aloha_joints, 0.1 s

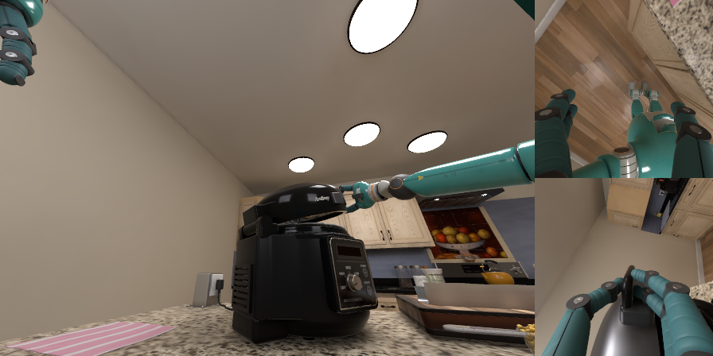R joints -40 108 73 81 -68 1 -23, 634 -562 1305, 98 2 17, 17 -26 -95, 4, tips 0 -5 144, 12 18 147, -12 14 145. L joints 163 80 -94 94 -47 115 -35, 384 240 1243, 0 0 -100, 0 -100 0, 126, tips 0 75 145, 12 -74 147, -12 -74 147. Torso joints 410. Camera 162 -31 1052, 79 -38 47, -43 -90 0
[2.849, 1.390, -1.643, 1.646, -0.827, 2.013, -0.617, 1.00, 0.000, 0.075, 0.145, 0.012, -0.074, 0.147, -0.012, -0.074, 0.147, -0.701, 1.883, 1.281, 1.413, -1.193, 0.018, -0.394, 0.03, 0.000, -0.005, 0.144, 0.012, 0.018, 0.147, -0.012, 0.014, 0.145, 0.410]

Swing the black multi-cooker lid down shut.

[2.858, 1.396, -1.637, 1.650, -0.824, 2.020, -0.611, 1.00, 0.000, 0.075, 0.145, 0.012, -0.074, 0.147, -0.012, -0.074, 0.147, -0.566, 1.854, 1.143, 1.436, -1.152, 0.004, -0.390, 0.00, 0.000, 0.006, 0.137, 0.012, -0.006, 0.137, -0.012, 0.010, 0.144, 0.409]
